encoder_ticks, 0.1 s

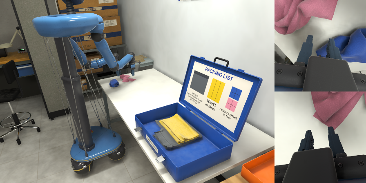R joints -2 21 81 2 -100 -137, 569 -188 92, 3 3 -100, 64 77 5, 34. L joints -35 18 85 -6 -98 -36, 490 -45 92, 13 4 -99, -93 -33 -14, 33. Torso joints 748. Base. Camera -1092 -1414 850, 73 52 -43, 55 -83 -7
2020,2284,2970,2070,913,486,34,1646,2255,3010,1976,933,1636,33,748,0,0,2048

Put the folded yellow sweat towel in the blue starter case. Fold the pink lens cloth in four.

2021,2314,2908,2067,937,405,31,1640,2286,2949,1992,943,1680,33,748,0,0,2048
